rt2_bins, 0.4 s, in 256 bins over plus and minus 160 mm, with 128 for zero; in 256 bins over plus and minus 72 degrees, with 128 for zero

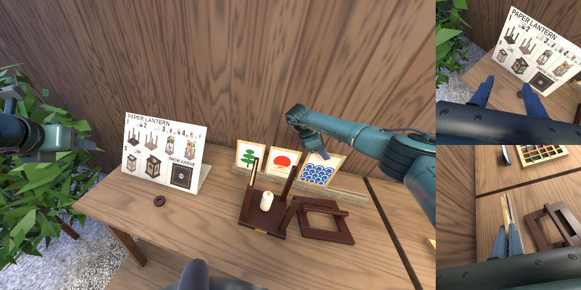R 532 -473 202, -28 -63 -72, -90 43 -3, 4. L 482 311 354, 70 1 -71, 0 -100 0, 52. Base. Camera 116 -10 608, 79 -9 -61, -11 -99 0

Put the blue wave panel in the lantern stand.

0 105 143 181 128 129 135 255 128 128 128 128 128 128 134 128 128 128
